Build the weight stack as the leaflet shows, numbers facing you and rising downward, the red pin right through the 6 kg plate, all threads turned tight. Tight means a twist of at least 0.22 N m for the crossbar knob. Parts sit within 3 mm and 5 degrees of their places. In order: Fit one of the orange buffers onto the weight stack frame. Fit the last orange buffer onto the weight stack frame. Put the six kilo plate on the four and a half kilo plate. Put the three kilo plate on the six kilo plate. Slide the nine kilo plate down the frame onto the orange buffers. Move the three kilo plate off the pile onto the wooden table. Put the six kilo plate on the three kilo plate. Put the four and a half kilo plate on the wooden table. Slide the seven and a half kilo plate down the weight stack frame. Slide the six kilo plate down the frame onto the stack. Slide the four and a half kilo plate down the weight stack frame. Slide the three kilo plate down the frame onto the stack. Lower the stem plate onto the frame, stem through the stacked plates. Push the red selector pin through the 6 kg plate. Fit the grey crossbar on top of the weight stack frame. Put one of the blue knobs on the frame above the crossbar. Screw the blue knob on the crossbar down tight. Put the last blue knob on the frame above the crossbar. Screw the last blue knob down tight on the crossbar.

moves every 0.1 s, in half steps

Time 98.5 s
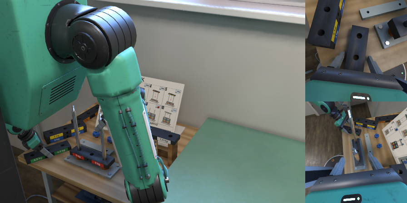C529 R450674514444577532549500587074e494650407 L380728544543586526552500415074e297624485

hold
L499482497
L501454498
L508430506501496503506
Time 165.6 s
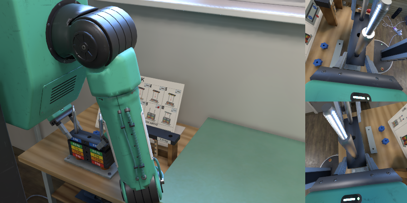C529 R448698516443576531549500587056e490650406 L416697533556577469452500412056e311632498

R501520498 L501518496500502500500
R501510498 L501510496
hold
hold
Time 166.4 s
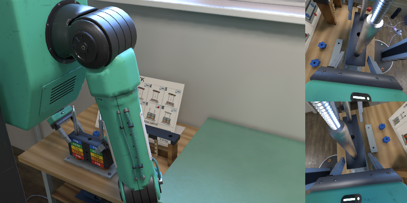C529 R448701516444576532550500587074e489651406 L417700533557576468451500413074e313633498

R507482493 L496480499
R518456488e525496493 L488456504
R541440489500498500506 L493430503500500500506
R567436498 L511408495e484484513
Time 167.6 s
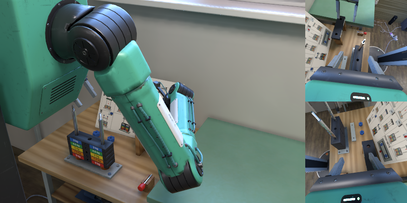C529 R496678522444576532549500587080e517642413 L436656532556577469451500413080e322631513

R607514520501498498500 L600526525
R597528518 L594540526500498500500
R570538511 L591546526
R533546505 L591548523
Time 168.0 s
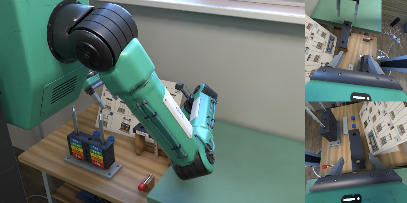C529 R516683527443576531548500588080e524638419 L458663538556577468452499413080e343637517

R507538500 L590552521
L590554518
R497502498 L584556516
L576562513
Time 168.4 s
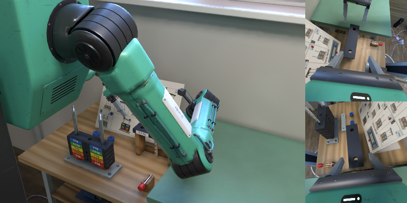C529 R517688527444576532548499588080e523638420 L478675542556576468451500413080e363638519

L555562509
L524556504
L502538501
L494518498
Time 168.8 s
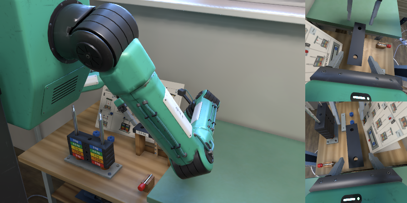C529 R517688527444576532548499588080e523638420 L486687544556577469452500412080e372638518

hold
hold
hold
hold
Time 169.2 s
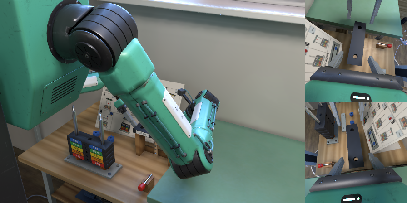C529 R517688527444576532548500588080e523638420 L485687544556577469452500412080e372639518

hold
R496498499 L494498501
hold
hold
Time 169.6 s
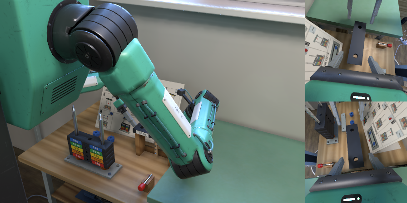C529 R517688527444576532548499588080e523638420 L485687544556577469452500412080e371639518

hold
R498512496500502500496 L499514497500500500496
R497528491 L502530497500502500500
R496534492498502499500 L502534497
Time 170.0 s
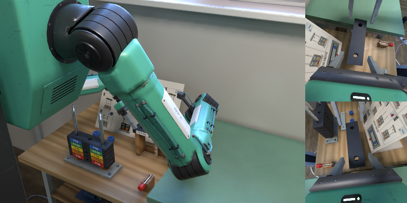C529 R517692526444576532549500587076e522639420 L485691544556577469451500413076e372639517

R498530496 L501530498
R499526497 L498528499
R498522499 L497524498
R498512499 L497512498
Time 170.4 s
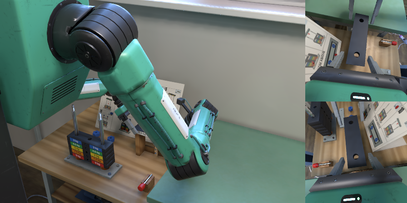C529 R517698526444577532549500587076e520639420 L486697544556577468451500413076e374639516

hold
hold
R498496499500500500460 L498498499500500500460
R498496499500500500460 L498498499500500500460
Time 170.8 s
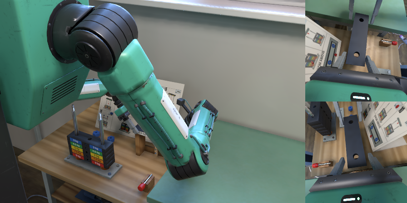C529 R517698525444577532549500587064e520639420 L486698543556577468451500413056e374639516

R498498499500500500460 L498498499500500500460
R498498499500500500460 L498498499500500500490
R498498499500500500490 L498498499500500500490
R498498499500500500490 L498498499500500500490
R498498499500500500490
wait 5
R498490499 L498490499
R497482498 L498482496
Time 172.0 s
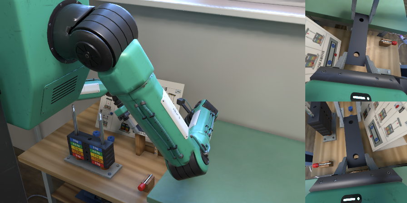C529 R517698525444577531549500587056e520640420 L485698543556577468451500413056e374639516

R492466490 L492466490
R486452481 L488452479
R483438469 L482440470
R479430464 L478428465
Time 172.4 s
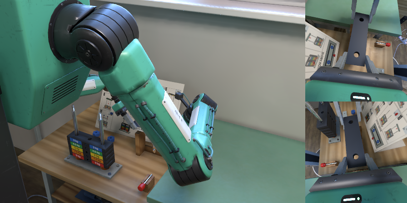C529 R515688521445577531550500587056e521639415 L483688539556577469451500413056e369640516

R477426467 L475424469
R473428469 L473426472e472504495
R466426479 L465424481e468500497
R456424487 L455422488e461494507
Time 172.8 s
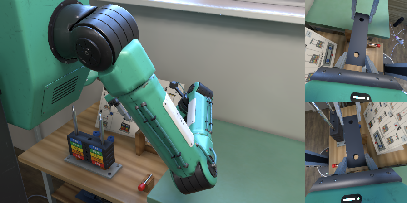C529 R508673516445577531550501587056e523639407 L477673533555577469451500413056e361641515

R446424494 L446422497499500497500
R437428500 L437426503
R428436502 L426434505
R421448502 L420446503
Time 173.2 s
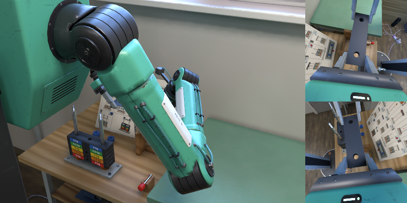C529 R495660516445577532550500587056e521639408 L463659534556577469451500413056e350638517

R415460500 L414458502
R411468499 L410466501
R409478498 L408476500
R407482497 L405482500
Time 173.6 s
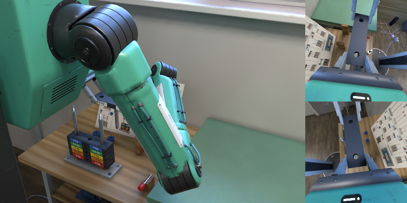C529 R478655516445577531550500587056e515643411 L446654534556577469451500413056e332634516

R410484497 L408484500499500502500e420476482
R410484497 L408486500e421470480
R415486497 L411488499e420464482
R420490496 L416490498
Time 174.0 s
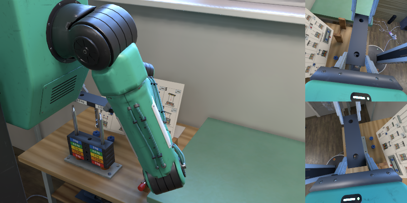C529 R456654517445578531550501587056e505646415 L425652534556577468451500413056e314627511

R436496495 L433498498
R456504494 L453506497
R480510494e492502497 L476512496
R496512492e503500492 L493512495
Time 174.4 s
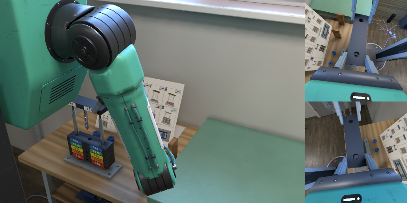C529 R448656516445578531550501587056e499648416 L416654534556577468451500413056e304622508

R503506495 L501506496
R503498495
hold
hold
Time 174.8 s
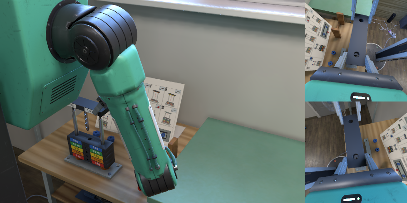C529 R448657516445577531550501587056e500648415 L416656534556577468451500413056e304622507

R502502494 L498504496498500499500
R503510492500498500500 L499512494
R503514492 L500516493
R502516494 L499518494497500501500
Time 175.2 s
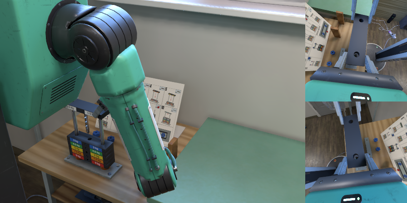C529 R448661516445578530549501587056e499648414 L416659533556576468451499413056e304623506

R502518494 L498518496
R501516496 L499518497
R503512495 L499514497500500500500
R503508495 L499510497
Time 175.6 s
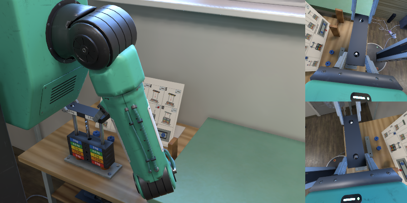C529 R448665516445578530549501587056e499649412 L416664533556576468451499413056e304624505

R501502496
R501496496
L499494497
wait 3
R503492495
R505492493
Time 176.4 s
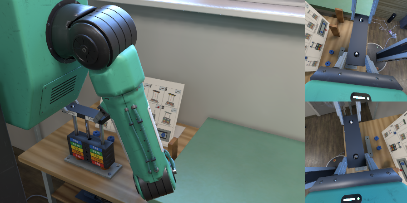C529 R448666516445578530549501587056e499649412 L416665533556576468451499413056e305624504

hold
hold
hold
R503500495 L498502499
R504506498 L499508502
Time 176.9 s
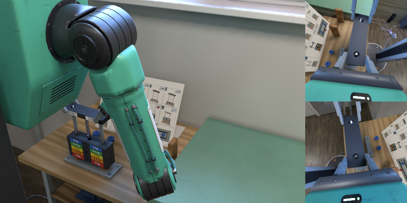C529 R448666516445578530549501587056e499649412 L416665533556576468451499413056e305625504

R504510498 L498510499
R503510495 L497510498
R502510494 L497510498
R503510495 L498510499
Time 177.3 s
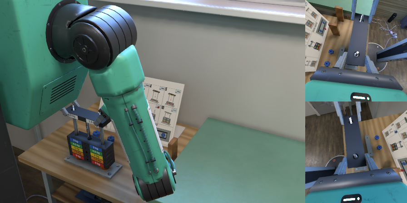C529 R448670516445578530549501587056e498649411 L416669533556576468451499413056e305625503

R503510495 L498510499
R503508495 L498508499
R503502495 L497502498
hold
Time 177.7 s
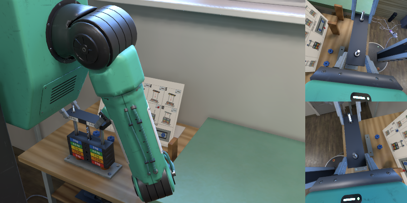C529 R448672516445577530549501587056e498649410 L417671533556576468451499413056e306626503

hold
R503494495
R503498495 L498498499
R503510495 L498510499
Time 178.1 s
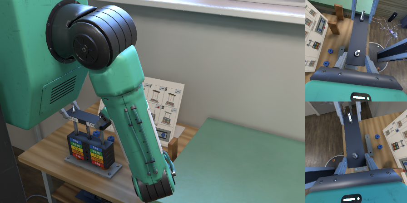C529 R448673516445577530549501587056e498649410 L417672533556576468451499413056e306626503

R503526495 L498526499
R503542495 L498542496
R503550495 L498550496
R503550495e501500496 L498550496
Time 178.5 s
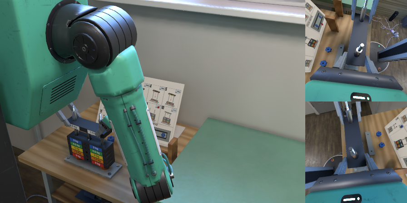C529 R448684516444577530549501587056e497649408 L416683533557576468451499413056e308628501

R503546495e502500497 L498546499
R503534495e499500497 L498534499
R503522495e498500499 L498522499
R503516495 L498514496
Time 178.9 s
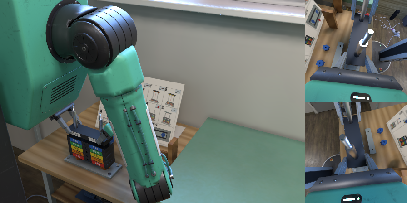C529 R448691516444577530549501587056e496649408 L417690533556576468451499413056e310631499

R503514495 L497512498
R503514495 L498512499
R503512495 L498512499
R502506497 L498504499
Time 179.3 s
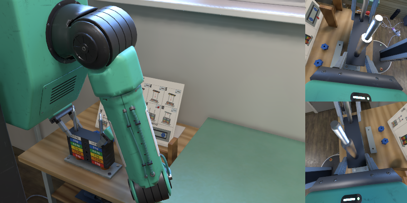C529 R448695516444577531549501587056e496649407 L417694533557576468451500413056e311632499

hold
hold
R502502497500500500518 L499502497499500502518
hold
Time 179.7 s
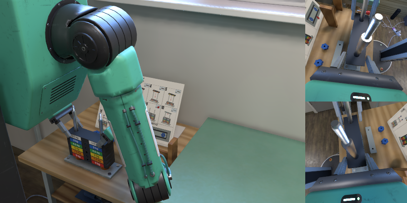C529 R448695516444577531549501587068e496649408 L416694533556576468451500413073e311632499

hold
hold
R506486495501498498500 L496484499
R518460488 L487456505e483488503
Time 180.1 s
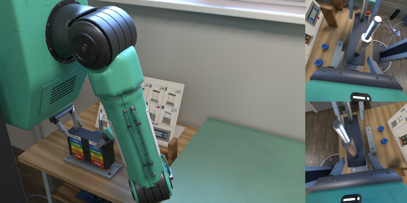C529 R449693515445578530548500587074e496649407 L416692534556576468451499413074e311631499

R542446478503496495474 L479428510500500500482
R570450465508492488500 L477406516
R590458457511486484500 L479394520499500497500
R595466456515484481500e580466458 L486390524
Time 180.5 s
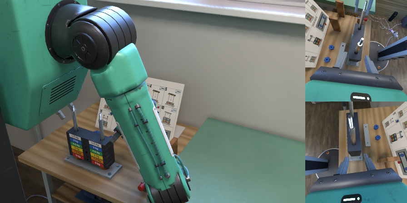C529 R462684509449580531543492590048e507646401 L411675537557576468451500413056e304625502

R594474455515480479500 L508404535498500496500
R582482452514478476500 L541428550496502492500
R572488452513478475500 L568470556495502489500
R564494452511476474500 L577514558495502489500
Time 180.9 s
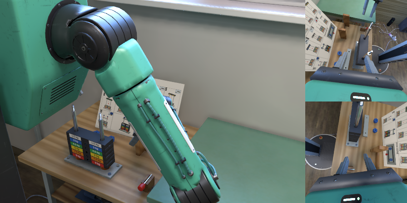C529 R482680499460585533523474594048e522637391 L420661549561571465451500413056e310624512

R556500454511476474500 L564554544494502491500
R549502454512476472500 L541584528497500493500
R544502453510476471500 L520602514499500494500
R542504453509476472500 L502610504
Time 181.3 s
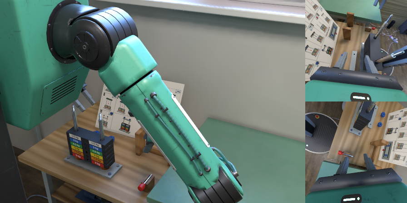C529 R493680489472590534499465593048e531629382 L429680555564567462449500414056e324632514

R539504457509476472500 L496612499
R538506458509476472500 L491612499
R534508461508476474500 L491608499500498500500
R532510464509476472500 L492606497
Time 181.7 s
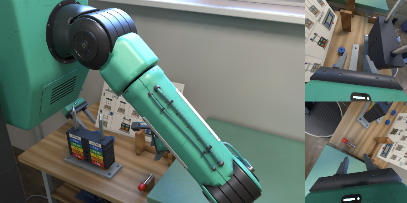C529 R502682480484592536474461588048e538620374 L427704555564567462450500413056e331637511

R525512467509474472500 L494590498
R519514469508474471500 L497566498
R514516473506476473500 L498540499
R508516478506476473500 L498516499
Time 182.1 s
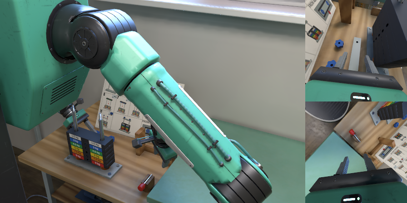C529 R506685474496592539450464579048e540615369 L427717555564567463450500413056e339640510

R499520484505476472500 L497502501
R490524490503476471500e488514504
R477530499503476471500e479528512 L498498499
R464536507500476471500
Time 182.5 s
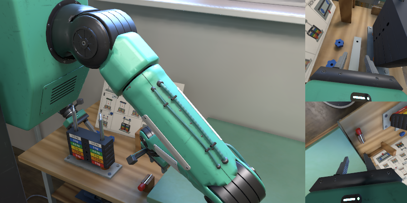C529 R504690473507591542432473569048e537617369 L427717555564567463450500413056e339640510

R454540514499476470500
R448542520499476470500
R444548522498476472500
R445554520498478472500
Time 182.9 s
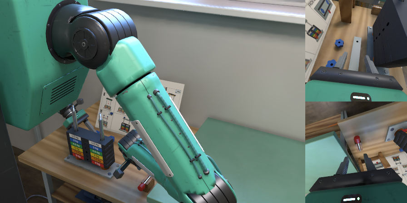C529 R492702478520588543416493553048e527630375 L427717555564567463450500413056e339640510

R458554515499484480500
R478552507500492490500e474522521
R496538499e491510513
R499518497
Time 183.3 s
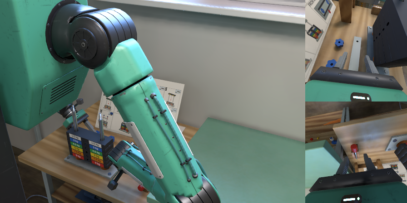C529 R487712479524587544412500548048e520635379 L427717555564567463450500413056e339640510

hold
hold
hold
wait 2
R500500500
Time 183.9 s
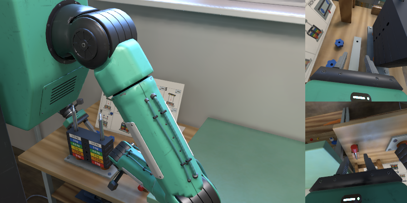C529 R488712479524587544413500549048e520636379 L427717555564567463450500413056e339640510

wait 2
R498498499
hold
R498500499 L499502497
R502516497501502498500 L499516497501502498500
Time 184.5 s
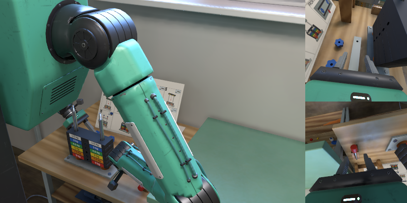C529 R487712480524587544413500549048e519636380 L427718555564567463450500413056e339640510

R503532495501506498500 L501530498
R502538494 L501534498
R499534497 L498532499
R499530497 L498528499500500500500
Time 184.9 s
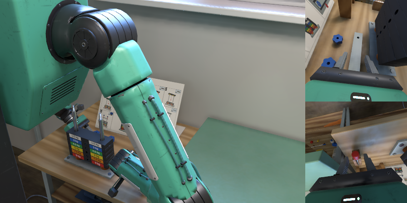C529 R488720479526586543414500551048e516638380 L427725555564567462449500414056e344641510

R499526497 L500524500
R499516497 L498514499
R498504499
hold
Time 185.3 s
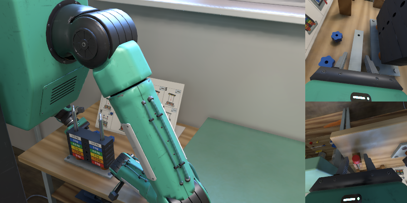C529 R488723479526586543414500551048e515638380 L427728555564567462449500414056e347641511

R498498499500500500460 L499498497500500500460
R498498499500500500460 L501498498500500500460
R498498499500500500460 L501498498500500500460
R499500497500500500477 L500498500500500500465
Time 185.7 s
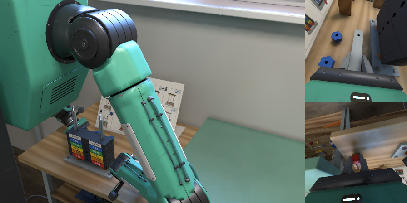C529 R488723479526586543414500551022e515639381 L427728555564567462449500414036e347641511

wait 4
L501498498
hold
hold
R498476499
R492456504e512494501
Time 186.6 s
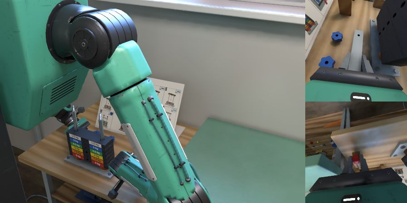C529 R488720479526586543414500551022e515638380 L427728555564567462449500414035e347641511

R466466518e491508516
R439486529e464524528
R419480519e451528522
R410464504500498500500
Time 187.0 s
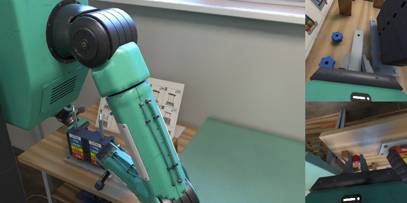C529 R474715483525587543414500551022e509642384 L427728555564567462449500414035e348641511

R407452490
R411448485
R413448486
R411452488501498498500e445516506
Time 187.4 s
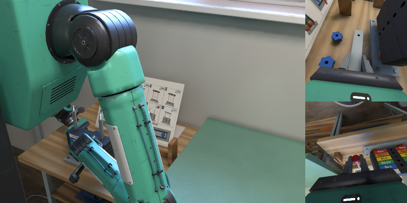C529 R457705481525587543413500550022e497645383 L427728555564567462449500414035e347641511

R406462496e441516515
R402476505e428518523
R404498519e423518534
R411520531e425516546
